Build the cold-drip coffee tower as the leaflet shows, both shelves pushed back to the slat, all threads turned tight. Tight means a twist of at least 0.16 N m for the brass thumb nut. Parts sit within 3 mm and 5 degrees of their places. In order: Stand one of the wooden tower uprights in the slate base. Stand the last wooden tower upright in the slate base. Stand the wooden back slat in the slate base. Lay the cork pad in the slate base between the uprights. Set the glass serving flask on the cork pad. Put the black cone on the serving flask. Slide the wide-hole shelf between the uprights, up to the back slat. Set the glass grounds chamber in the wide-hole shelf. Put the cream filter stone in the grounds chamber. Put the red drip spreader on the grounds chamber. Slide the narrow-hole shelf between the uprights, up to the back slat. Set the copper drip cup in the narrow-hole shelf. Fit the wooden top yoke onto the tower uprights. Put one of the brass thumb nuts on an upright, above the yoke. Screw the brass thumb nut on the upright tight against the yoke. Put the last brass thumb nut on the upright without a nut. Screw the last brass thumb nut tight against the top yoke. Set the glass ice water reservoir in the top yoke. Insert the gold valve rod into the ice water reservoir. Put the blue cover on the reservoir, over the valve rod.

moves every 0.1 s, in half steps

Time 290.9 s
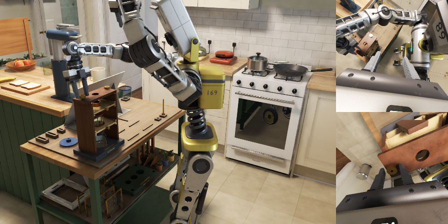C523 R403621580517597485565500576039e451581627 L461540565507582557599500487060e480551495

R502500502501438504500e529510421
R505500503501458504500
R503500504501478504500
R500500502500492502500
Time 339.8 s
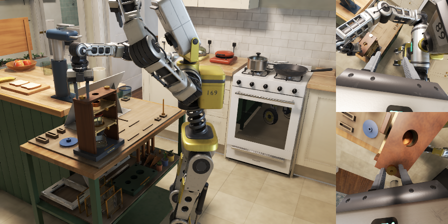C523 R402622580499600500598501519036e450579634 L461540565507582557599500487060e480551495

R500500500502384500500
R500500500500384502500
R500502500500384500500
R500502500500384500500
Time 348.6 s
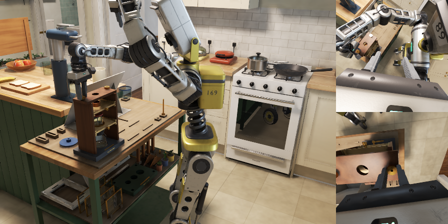C523 R402623580500600500461500408027e449582632 L461540565507582557599500487060e480551495

R500500500500572500500
R500500500500572500500
R500500498500572500500
R500500498500572500500
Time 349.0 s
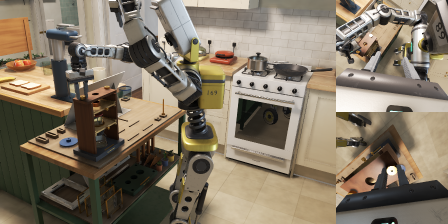C523 R402623580500600500420500440027e449582632 L461540565507582557599500487060e480551495

R500500498500572500500
R500500498500572500500
R500500498500574500500
R500500498500574500500
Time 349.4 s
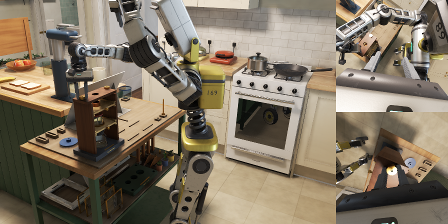C523 R402623580500600500400501496027e449582632 L461540566507582557599500487060e480551495

R500500498500572500500
R498500498498572500500
R498500498500570500500
R498500502500552500490
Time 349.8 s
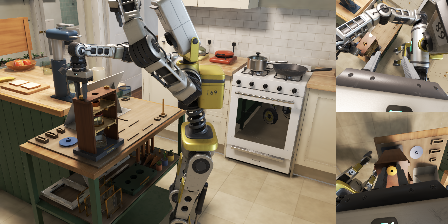C523 R402623580500600499412501547026e449581632 L461540565507582557599500487060e480551495

R500500502500534500500
R500500500500526500500
R500500500500524500500
R500500500500524500500
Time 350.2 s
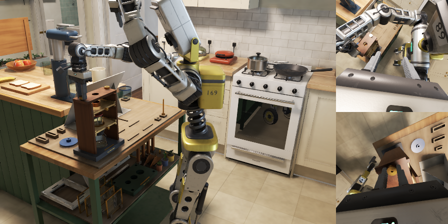C523 R402623580500600499424501565025e449581633 L461540565507582557599500487060e480551495

R500500500500526500500
R500500500500544500500
R500500500500562500500
R500500500500570500500
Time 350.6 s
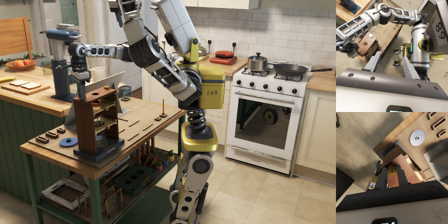C523 R402623580500600499448501586025e449581633 L461540565507582557599500487060e480551495

R500500500500572500500
R500500500500572500500
R500500500500572500500
R500500500500572500500
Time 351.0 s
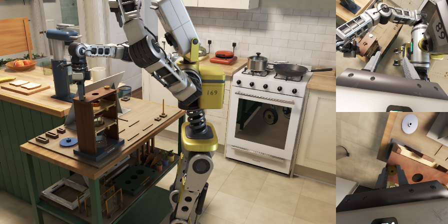C523 R402623580500600499498501600025e449581633 L461540565507582557599500487060e480551495

R500500500500572500500
R500500500500574500500
R500500500500574500500
R500500500500572500500
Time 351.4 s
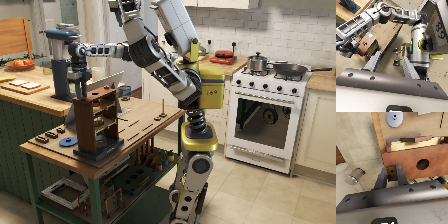C523 R402623580500600500549501587025e450580633 L461540565507582557599500487060e480551495

R500500500500570500500
R500500500500554500500
R500500500500480500500
hold
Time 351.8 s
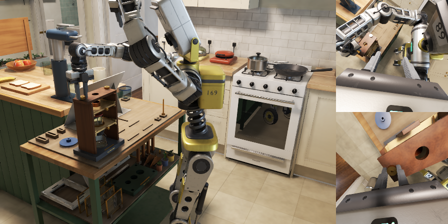C523 R402623580499600500575501567025e450580633 L461540565507582557599500487060e480551495

hold
hold
hold
R500500500500520500500
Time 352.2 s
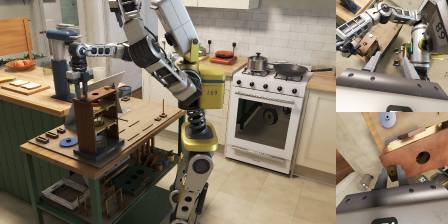C523 R402623580499600500564501577025e450580633 L461540565507582557599500487060e480551495

R500500500500538500500
R500500500500532500500
hold
hold
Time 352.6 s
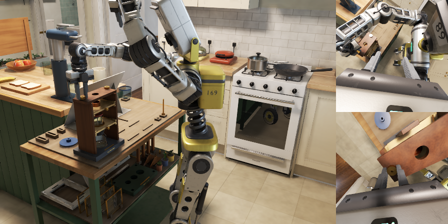C523 R402623580499600500576501565025e450580633 L461540565507582557599500487060e480551495

R500500500500524500500
R500500500500542500500
R500500500500534500500
R500500500500516500500
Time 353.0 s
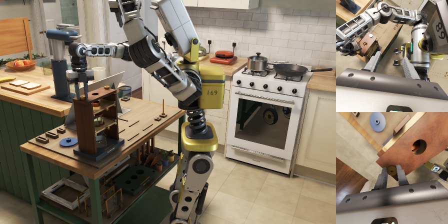C523 R402623580499600500587500550026e450580633 L461540565507582557599500487060e480551495

hold
hold
R500500500500524500500
R500500500500542500500
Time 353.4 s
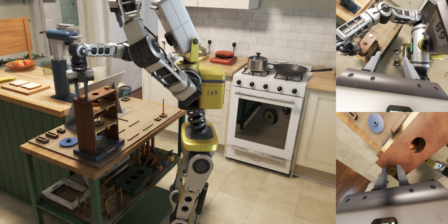C523 R402623580499600500591500541027e450580633 L461540565507582557599500487060e480551495

R500500500500534500500
hold
hold
R500500500500502500511
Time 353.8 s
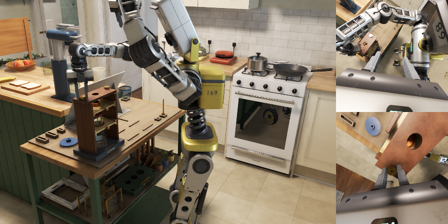C523 R402623580499600500595500532027e450580633 L461540565507582557599500487060e480551495

hold
hold
hold
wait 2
R500490500
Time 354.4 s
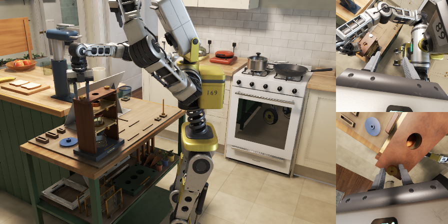C523 R402623580499600500595500531038e450580633 L461540565507582557599500487060e480551495

R500480502
R501464508
R503454520502498500500
R505458550504494501500
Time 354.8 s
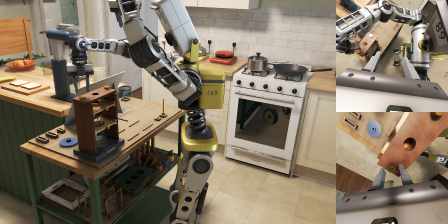C523 R403615583499600501595500532038e451576633 L461540565507582557599500487060e480551495

R508470580507490503500
R511486612507488503500
R514498631509486503503
R515504639510484502500
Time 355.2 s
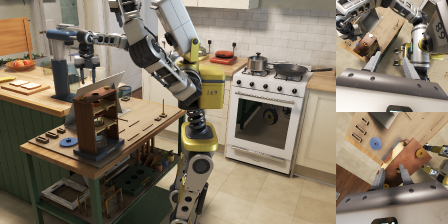C523 R405612607496600507591501541041e450573655 L461540565507582557599500487060e480551495

R515504639510484502508
R515504639511484504500e539488613
R515504639511484504505e548488606
R515502637509484505500e551500599
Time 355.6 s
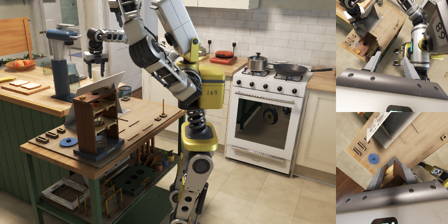C523 R408613637491599513586501552052e458572680 L461540565507582557599500487060e480551495

R513504638509484505506e555514595
R513504640511484504500e560516588
R515504637511484504506e565520581
R515502637509484505500e570522574
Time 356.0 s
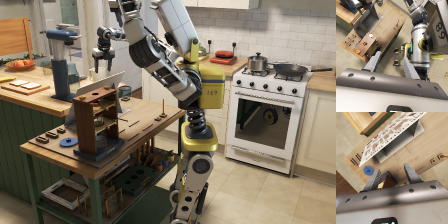C523 R411614666485597518579501562064e471575700 L461540565507582557599500487060e480551495

R515504637509486507506e571528568
R513502638509486507500e572528560
R512502636509484507505e573528552
R512502636509484507500e569532544
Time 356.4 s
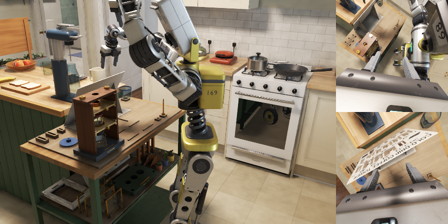C523 R414614695478595522571501570075e486581713 L461540565507582557599500487060e480551495

R514504635509484507506e566532537
R514504635507484509500e565528531
R514506635507486509506
R515522627507490507500
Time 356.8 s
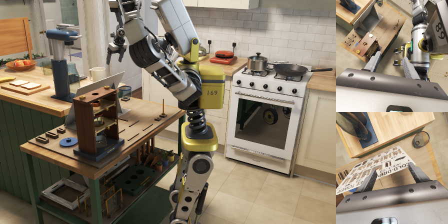C523 R417616724470593523563501577087e500587720 L461540565507582557599500487060e480551495

R516542617507494505505
R516568607505500503500
R519586596502504502506
R520598590502508502500
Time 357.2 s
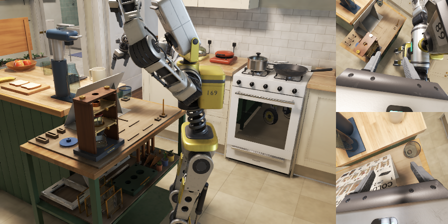C523 R420631746469591526563500577098e507594722 L461540565507582557599500487060e480551495

R519602588502510502506
R519604588500510502500
R519604586500508502505
R518602582500508502500
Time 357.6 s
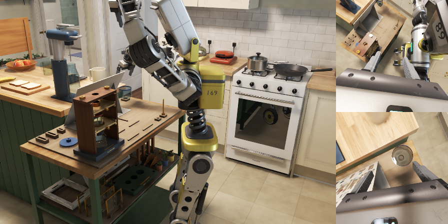C523 R424650763469591528568500573109e509597722 L461540565507582557599500487060e480551495

R517598572500508500500
R512586551502506500500
R504570530
R500548512500502502500e479506495
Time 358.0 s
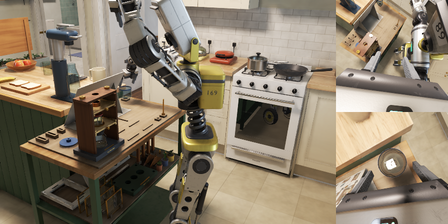C523 R427668775471591530571499571109e502600721 L461540565507582557599500487060e480551495

R499528504e484500498
R498512498
hold
hold
R500500500
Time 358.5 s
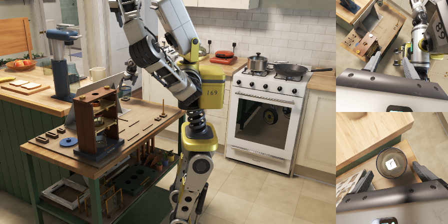C523 R427672775470591530571500570109e501600721 L461540565507582557599500487060e480551495

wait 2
R496506503
R495514505
R491528507
R487538510
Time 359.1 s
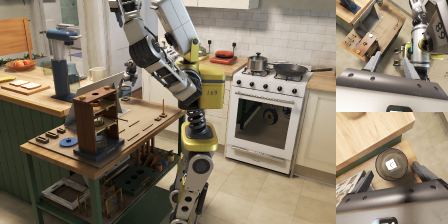C523 R426675776470591530571500570109e497602720 L461540565507582557599500487060e480551495

R486542512
R488536512
R491524509
R495514505
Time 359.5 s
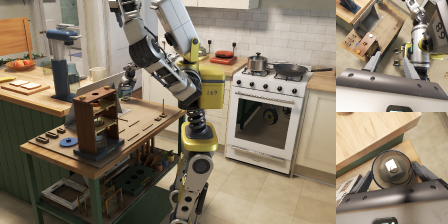C523 R423682779470591530571500570109e489607716 L461540565507582557599500487060e480551495

hold
hold
hold
R500500500500500498460
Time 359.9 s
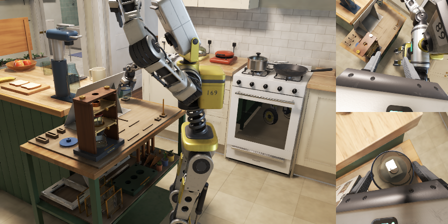C523 R423683779470591530571500570109e488608716 L461540565507582557599500487060e480551495

R500500500500500498460
R500502498500500500460
R500502498500500500490
R500502498500500500490
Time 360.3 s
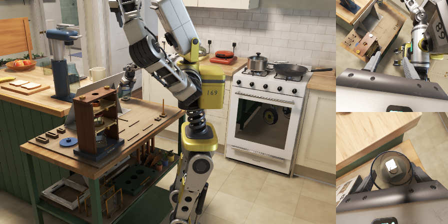C523 R423683779471591530571500570091e488608715 L461540565507582557599500487060e480551495

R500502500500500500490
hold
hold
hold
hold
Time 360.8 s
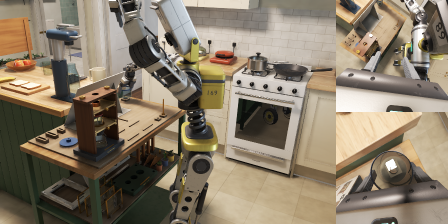C523 R423683779471591530571500570091e488608715 L461540565507582557599500487060e480551495

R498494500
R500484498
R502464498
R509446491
